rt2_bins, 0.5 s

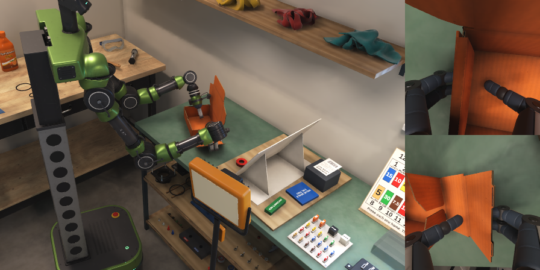R 609 -189 41, 15 33 -93, -14 -93 -35, 30, tips 0 -24 129, 12 24 131, -12 23 130. L 680 111 8, 26 6 -96, -15 -98 -11, 36, tips 0 27 129, 12 -26 130, -12 -26 131. Base. Camera -149 -1681 1315, 35 73 -59, 92 -40 5

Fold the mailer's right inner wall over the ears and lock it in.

0 128 129 128 129 127 128 196 128 128 128 128 127 128 128 128 128 128 128 128 128 128 128 165 128 128 128 128 128 128 128 128 128 128 128 128
